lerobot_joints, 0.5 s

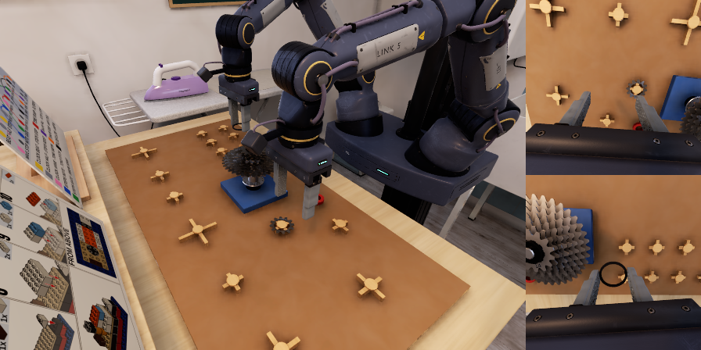R joints -3 34 11 82 -27 72 17, 522 -176 155, -1 0 -100, 10 -100 0, 41. L joints -18 49 -16 57 -8 78 9, 605 154 152, 0 0 -100, 0 -100 0, 67. Torso joints 507. Base. Camera 879 460 482, -46 -68 -56, -83 56 0
{"right_j1.pos": -3.3, "right_j2.pos": 33.6, "right_j3.pos": 10.5, "right_j4.pos": 81.7, "right_j5.pos": -26.7, "right_j6.pos": 72.1, "right_j7.pos": 16.8, "right_grip.pos": 37, "left_j1.pos": -18.2, "left_j2.pos": 48.9, "left_j3.pos": -15.9, "left_j4.pos": 57.4, "left_j5.pos": -8.4, "left_j6.pos": 77.6, "left_j7.pos": 9.5, "left_grip.pos": 61, "t1.pos": 507.4, "forward.pos": 0.0, "left.pos": 0.0, "turn_left.pos": 0.0}

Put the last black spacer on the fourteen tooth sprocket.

{"right_j1.pos": -14.2, "right_j2.pos": 43.3, "right_j3.pos": 11.7, "right_j4.pos": 67.3, "right_j5.pos": -26.6, "right_j6.pos": 79.9, "right_j7.pos": 22.8, "right_grip.pos": 28, "left_j1.pos": -18.2, "left_j2.pos": 48.9, "left_j3.pos": -15.9, "left_j4.pos": 57.4, "left_j5.pos": -8.4, "left_j6.pos": 77.6, "left_j7.pos": 9.5, "left_grip.pos": 61, "t1.pos": 507.4, "forward.pos": 0.0, "left.pos": 0.0, "turn_left.pos": 0.0}
